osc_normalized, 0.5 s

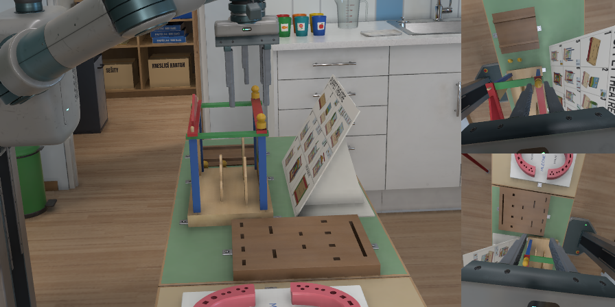R 550 -223 307, 0 0 -100, -100 0 0, 60. L 581 193 262, 0 0 -100, 100 0 0, 31. Base. Camera 501 -1658 660, 0 95 -31, 100 -2 -4

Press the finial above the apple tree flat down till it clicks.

[0.000, 0.000, 0.000, 0.000, 0.000, 0.000, 0.07, 0.002, 0.001, -0.033, -0.001, -0.001, 0.000, 1.00, 0.000, 0.000, 0.000]
